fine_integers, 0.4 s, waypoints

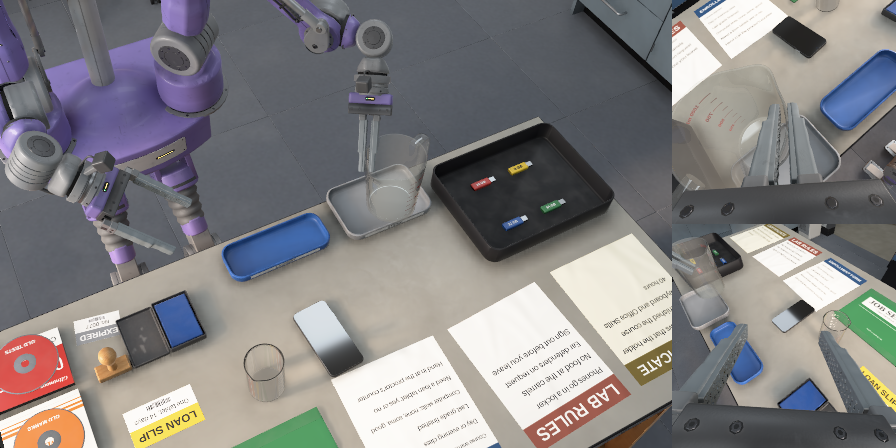R 427 -17 282, 48 70 -53, 77 -63 -12, 80. L 387 372 183, 61 -37 -70, -58 -81 -8, 7. Camera 1191 -144 1302, -51 29 -81, 46 89 2
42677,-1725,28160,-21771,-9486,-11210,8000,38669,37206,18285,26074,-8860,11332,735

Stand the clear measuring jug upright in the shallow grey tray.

42691,-1726,28154,-21777,-9484,-11210,8000,34335,37411,16331,26999,-7219,11539,18
